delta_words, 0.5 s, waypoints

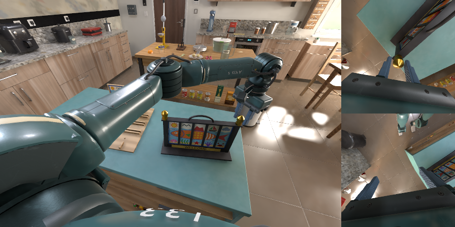R 362 167 20, 0 100 0, -83 0 56, 110. L 277 355 392, -1 100 0, -42 0 91, 35. Base. Head 34 40. Camera 585, 0 64 76, 100 0 0

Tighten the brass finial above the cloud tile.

R right 0 L right 0 ccw 29 B500500500 E500500
